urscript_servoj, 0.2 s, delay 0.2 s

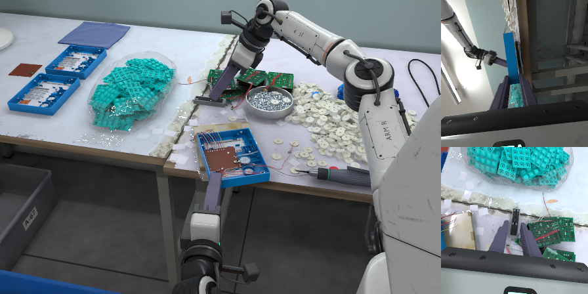R joints -23 110 10 40 -47 73 -45, 442 -753 43, 50 -1 -87, -2 -100 0, 29. L joints 78 -17 -98 72 -64 -9 -125, 374 -420 29, 9 -100 -1, 0 1 -100, 24. Torso joints 57. Camera 253 176 625, 14 -76 -63, -98 -20 1
servoj([-0.4027, 1.9155, 0.1788, 0.6942, -0.8280, 1.2794, -0.7807]) # right
rq_move(196) # right
servoj([1.3601, -0.2904, -1.7185, 1.2612, -1.1103, -0.1622, -2.1877]) # left
rq_move(208) # left
set_torso([0.057])

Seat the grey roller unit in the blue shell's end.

servoj([-0.3973, 1.8825, 0.1671, 0.7264, -0.8366, 1.2423, -0.7812]) # right
servoj([1.3543, -0.2899, -1.7140, 1.2627, -1.1174, -0.1639, -2.1876]) # left
rq_move(227) # left
